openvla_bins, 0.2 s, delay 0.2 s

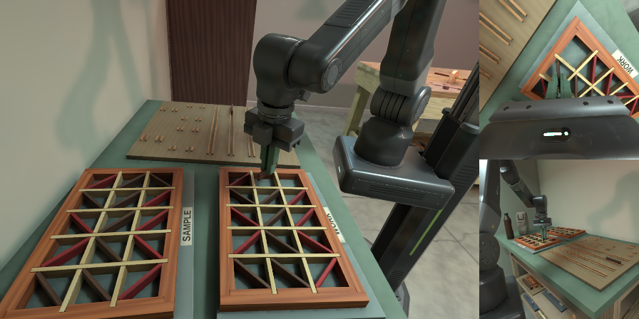R 61 15 556, -3 81 58, 75 40 -53, 5. Camera 368, 8 -84 -53

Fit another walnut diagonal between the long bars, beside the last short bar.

127 137 133 128 128 128 0
